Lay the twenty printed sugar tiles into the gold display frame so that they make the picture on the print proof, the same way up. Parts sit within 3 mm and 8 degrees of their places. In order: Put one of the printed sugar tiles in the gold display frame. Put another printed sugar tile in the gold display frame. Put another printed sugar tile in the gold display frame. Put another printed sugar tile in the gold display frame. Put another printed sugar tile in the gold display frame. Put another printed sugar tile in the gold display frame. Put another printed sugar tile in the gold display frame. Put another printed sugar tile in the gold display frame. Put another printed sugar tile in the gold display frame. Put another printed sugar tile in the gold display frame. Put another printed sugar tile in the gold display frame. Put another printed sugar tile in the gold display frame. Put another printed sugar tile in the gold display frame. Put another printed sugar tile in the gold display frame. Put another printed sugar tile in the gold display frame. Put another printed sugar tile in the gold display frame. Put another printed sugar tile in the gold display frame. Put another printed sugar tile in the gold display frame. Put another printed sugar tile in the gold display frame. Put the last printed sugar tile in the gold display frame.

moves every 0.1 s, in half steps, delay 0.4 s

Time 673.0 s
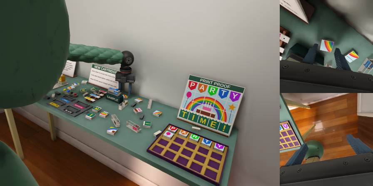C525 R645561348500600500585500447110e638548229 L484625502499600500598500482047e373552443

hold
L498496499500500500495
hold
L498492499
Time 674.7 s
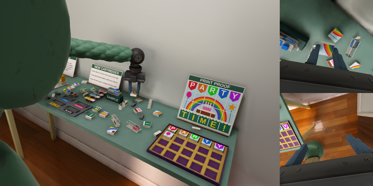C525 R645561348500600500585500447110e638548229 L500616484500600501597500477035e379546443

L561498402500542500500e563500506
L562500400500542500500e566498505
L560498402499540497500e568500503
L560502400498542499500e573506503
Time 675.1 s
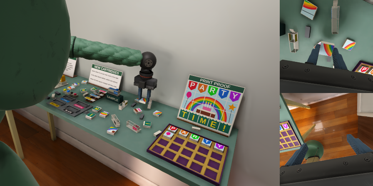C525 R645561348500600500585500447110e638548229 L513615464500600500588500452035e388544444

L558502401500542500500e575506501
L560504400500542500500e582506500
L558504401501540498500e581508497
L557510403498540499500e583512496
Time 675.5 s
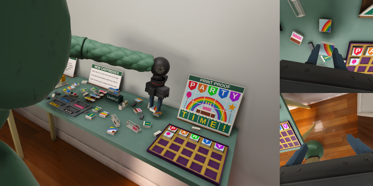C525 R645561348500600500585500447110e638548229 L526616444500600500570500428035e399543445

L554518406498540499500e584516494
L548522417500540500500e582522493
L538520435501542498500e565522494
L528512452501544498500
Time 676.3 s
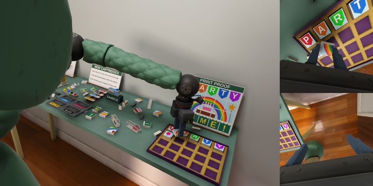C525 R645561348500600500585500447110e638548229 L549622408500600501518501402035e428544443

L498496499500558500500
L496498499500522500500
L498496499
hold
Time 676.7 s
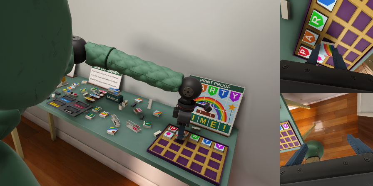C525 R645561348500600500585500447110e638547229 L550623406500600500463500407035e430547443

hold
hold
L498514499
L498528499e510518501
L496530499
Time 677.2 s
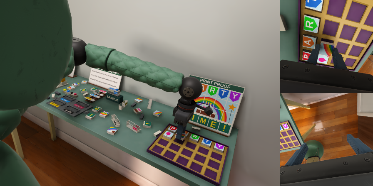C525 R645561348500600500585500447110e638547229 L550623406500600500448500415035e430549444

L498516499500502500510
L498504499500502500504
hold
hold
L496498499
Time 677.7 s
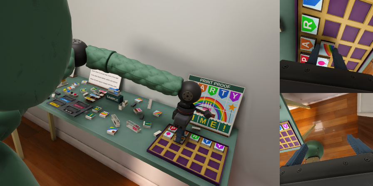C525 R645561348500600500585500447110e638548229 L550627406500600500448500415035e431551444

hold
hold
hold
L498470499
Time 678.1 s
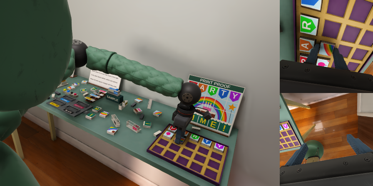C525 R645561348500600500585500447110e638548229 L550628406500600500447500415039e431552444

L496448501
L475452511501512498500
L451474522501526498508e453496508
L423486536500536500500e429504512
L409488542500540500500e412510513
L400492547500542500500e404514511
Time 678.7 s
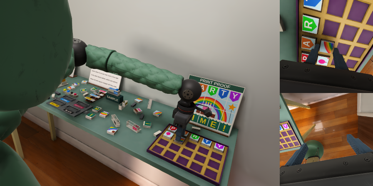C525 R645561348500600500585500447110e638548229 L550624406500600500447500415039e430550444

L401494545500540500500e405518507
L403494546500540500500e409516502
L403494546500540500500e406516499
L403494546500540500500e403520495
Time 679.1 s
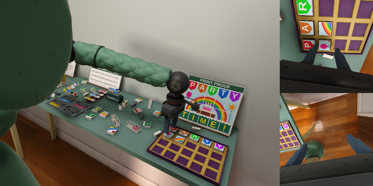C525 R645561348500600500585500447110e638547229 L536620412500600500430500429047e415549446

L400496547500542500500e402520491
L401498545500542500500e408518487
L403498546500540500500e411520483
L400500547500540500500e410520479
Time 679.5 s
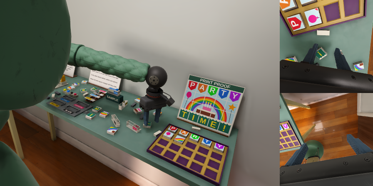C525 R645561348500600500585500447110e638548229 L517619422500600500412500452047e393551446

L400502547500542500500
L403502546502542501500
L403502546502540501500
L405504545500540500500e424518469
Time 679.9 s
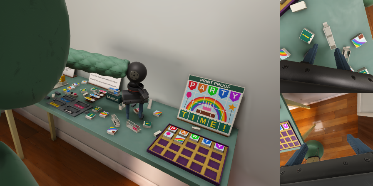C525 R645561348500600500585500447110e638548229 L497619431501600500402501480047e371554443

L415504540500540500500e436512471
L431502532500542500500
L448500525500540500500
L473500512500524500500
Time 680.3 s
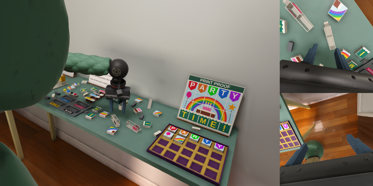C525 R645561348500600500585500447110e638548229 L477620441500600500400500509047e351559437

hold
L498498499502502501500
hold
hold
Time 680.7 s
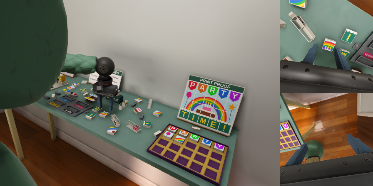C525 R645561348500600500585500447110e638548229 L463621448501600500407501537047e337561431

L499522497
L498546499
L498548499
L498528499500500500484
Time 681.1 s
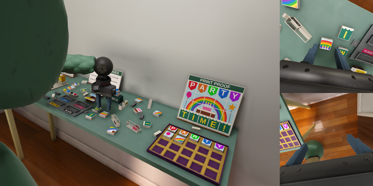C525 R645561348500600500585500447110e638548229 L462621449500600500409500541047e336562430

hold
L498500499
hold
hold
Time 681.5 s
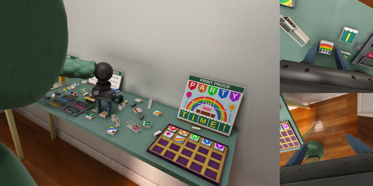C525 R645561348500600500585500447110e638548229 L462628449500600500409500541047e337564431

hold
L498496499
L498492499
L499484497
L499464497e510484503
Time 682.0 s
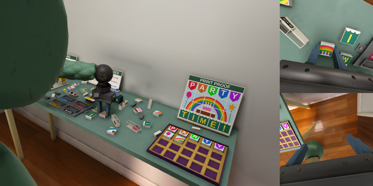C525 R645561348500600500585500447110e638548229 L462629449500600500409500541035e337565431

L503448497500496500500
L523450488500486500500
L546466475500474500500
L569482462500466500500
L589488453498460499500e592480541
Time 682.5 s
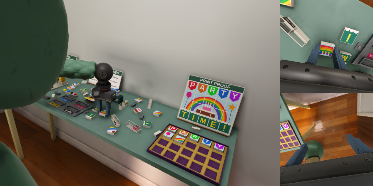C525 R645561348500600500585500447110e638548229 L462626449500600500409500541035e337563431

L596492451498460499500e605476541
L596492449500460500500e610478538
L595494449500460500500e609484534
L595494449501458498500e608488529
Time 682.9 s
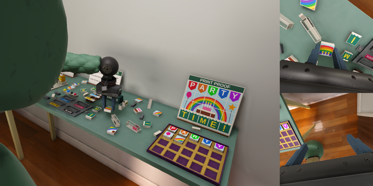C525 R645561348500600500585500447110e638548229 L473619443500600500403500522035e349559436

L596494449501458498500e611488526
L591496452500458500500e609488521
L596496451500458500500e616488517
L594498451500460500500e614492512
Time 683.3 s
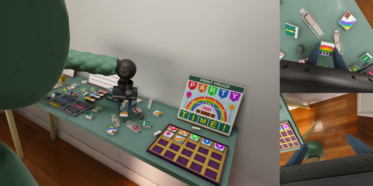C525 R645561348500600500585500447110e638548229 L490618435499600500400499497035e364555441

L596498449501460498500e618492507
L595498449501458498500e617494503
L595498449501458498500e616496498
L592502450500458500500e611498494
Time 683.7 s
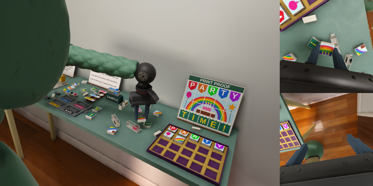C525 R645561348500600500585500447110e638548229 L510618424499600500405499468035e386551446

L596514451498458499500e619504489
L593522453501460498500e616510485
L589518453501460498500e609512483
L579510457501458498500e599508480
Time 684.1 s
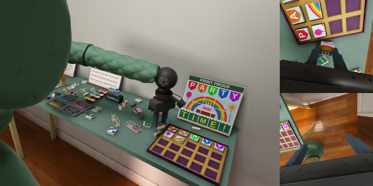C525 R645561348500600500585500447110e638548229 L530618414500600500419500442035e409548446

L562504465500458500500e582508481
L546500475500456500500e563502483
L526498485501436498500e540498488
L508496496501416498500e520490492
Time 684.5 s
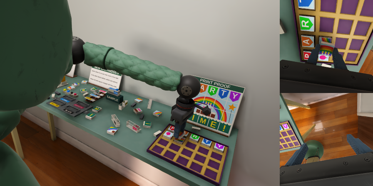C525 R645561348500600500585500447110e638547229 L550622404500600500439500421035e431548443

L498496499500402500500
L496496499500400500500
L496498499500400500500e513490494
L498496499500402500500
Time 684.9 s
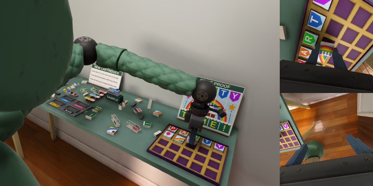C525 R645561348500600500585500447110e638548229 L561623399500600500470500404035e443547440

L498496499500400500500e511480491
L498496499500408500500
L497496501500438500500
hold
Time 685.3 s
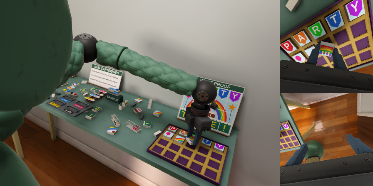C525 R645561348500600500585500447110e638547229 L561623399500600500538500408035e443543439

L496498501501496498500
hold
L498496499
L499496497500500500500
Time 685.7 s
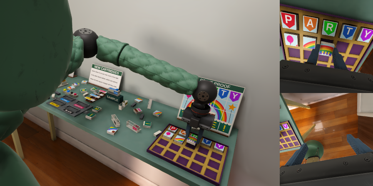C525 R645561348500600500585500447110e638548229 L561623399499600500584501446035e444539437

hold
L498506499
L497522501
L498530499
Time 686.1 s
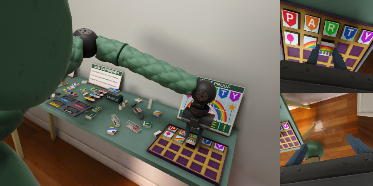C525 R645561348500600500585500447110e638548229 L561623399500600500585500447035e443539438

L498522499
L498510499500500500510
L498500499500500500504
hold
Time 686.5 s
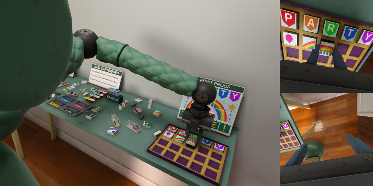C525 R645561348500600500585500447110e638548229 L561625399500600500585500447035e444540438

hold
hold
hold
L498472499e506490496
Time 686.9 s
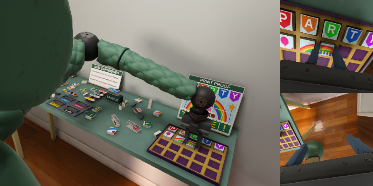C525 R645561348500600500585500447110e638548229 L561628399500600500585500447039e444542438

L495450503
L486452523
L472478548500502500508
L461488574
L453486592500502500500e444510517
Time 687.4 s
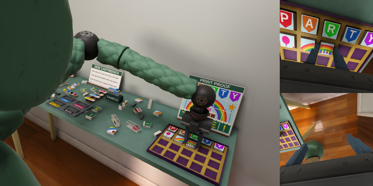C525 R645561348500600500585500447110e638548229 L561625399500600500585500447039e444541438

L449488597500502500500e444510515
L447490598500504500500e443512515
L447494596e447518514
L449496599500502500500e449520513
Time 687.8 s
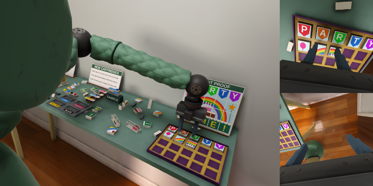C525 R645561348500600500585500447110e638547229 L555620410500600500584500446047e436539440

L449500597500502500500e456520511
L449502597502504501500
L451502593
L454504584
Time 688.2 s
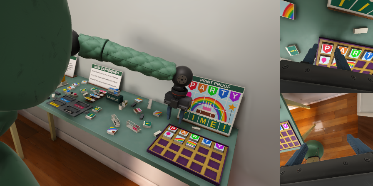C525 R645561348500600500585500447110e638548229 L545619430500600500583500445047e423540443

L464504566500502500500e482516505
L473502550500504500500
L485498527
hold
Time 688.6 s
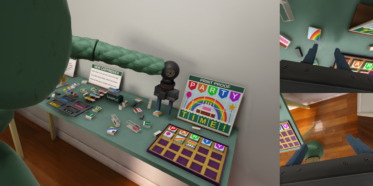C525 R645561348500600500585500447110e638548229 L536620450500600500582500443047e411543445

hold
hold
L496522499
L496544499
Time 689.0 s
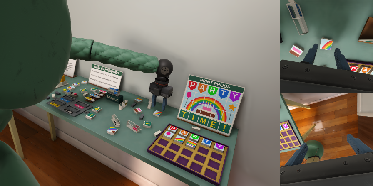C525 R645561348500600500585500447110e638548229 L531621459500600500581500442047e406545445

L496546499
L498528499501500498484
L498510499
hold
hold
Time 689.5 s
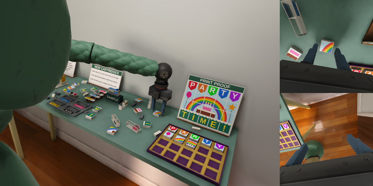C525 R645561348500600500585500447110e638548229 L531627458499600500581500442047e407547446

hold
hold
L498496499500500500496
L498492499
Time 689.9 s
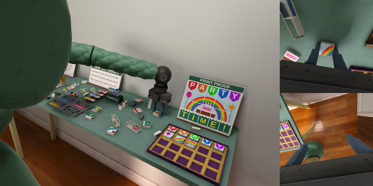C525 R645561348500600500585500447110e638548229 L531629459500600500581500442035e407549446

L498484499
L496464499e511488497
L499448497500502500500e512480496
L507450484500512500500e518484495
L518464466500524500500e530492497
L528480448500534500500
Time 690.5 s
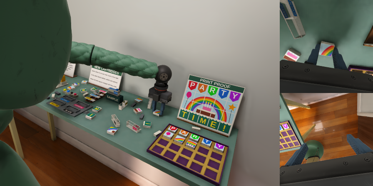C525 R645561348500600500585500447110e638548229 L531628459500600500581500442035e407549446

L534488440500538500500
L538494435500540500500
L538492435500538500500e554506497
L537494432498538499500e554502495
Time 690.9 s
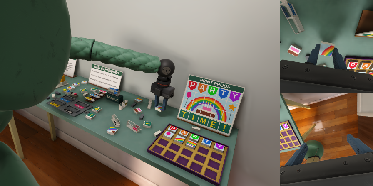C525 R645561348500600500585500447110e638548229 L534619454500600500574500433035e408544445

L539492433498540499500
L538494437501538498500
L538496435501538498500
L537496432500538500500e559508492
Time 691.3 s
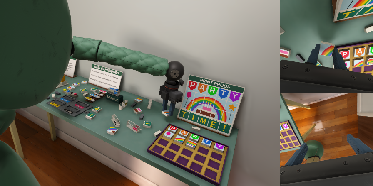C525 R645561348500600500585500447110e638548229 L542618441500600500553501415035e415544445

L536496434500540500500e560506490
L539496433500540500500e563508489
L538502435498538499500e560514490
L538512435498538499500
